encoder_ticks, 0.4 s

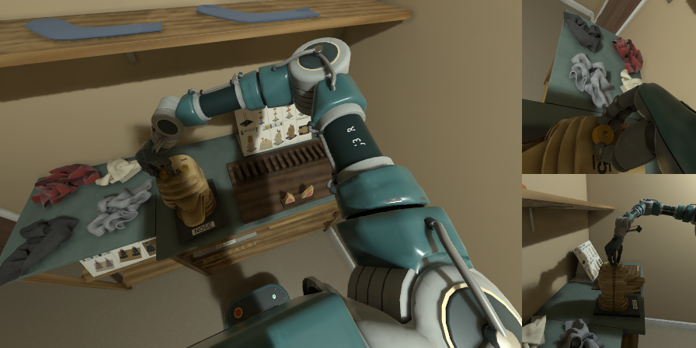R joints 102 15 -111 89 101 -36 5, 541 149 279, -2 1 -100, 40 91 0, 20, tips 14 28 124, 24 63 126, 6 63 125, -10 43 56, -22 42 51. Torso joints 805. Base. Head -20 53. Camera 124 -27 717, 56 -20 -80, -34 -94 0
3208,2215,782,3055,3192,1643,2108,20,14,28,124,24,63,126,6,63,125,-10,43,56,-22,42,51,805,0,0,2048,1819,2654

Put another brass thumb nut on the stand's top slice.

3228,2184,774,3143,2820,1511,2777,5,17,40,121,23,55,124,6,60,124,-10,43,56,-22,42,51,807,0,0,2048,1820,2654
